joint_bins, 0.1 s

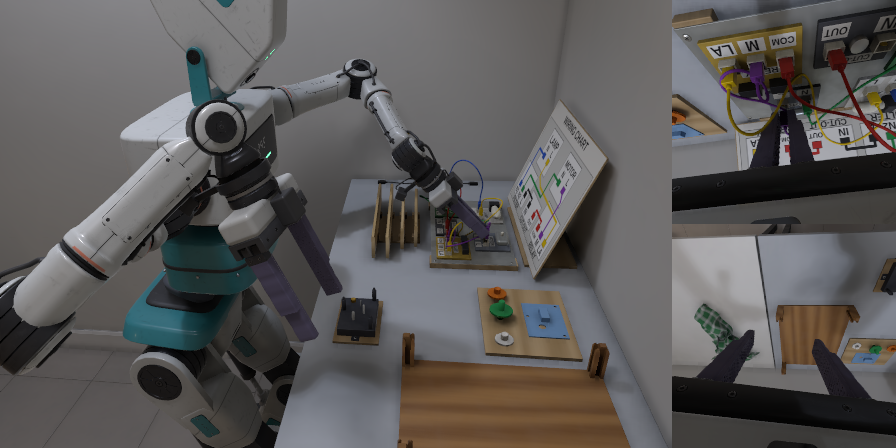R joints 106 93 -63 131 -80 105 -134, 344 -395 277, 43 -6 -90, 13 99 0, 89. L joints 101 47 -120 111 42 -56 89, 594 226 63, 68 3 -73, -4 100 0, 12. Torso joints 309. Base. Camera 489 -945 699, -18 86 -47, 98 18 -5

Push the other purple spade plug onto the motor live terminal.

128 128 128 128 128 128 128 177 128 128 128 128 128 128 128 0 128 128 128 128
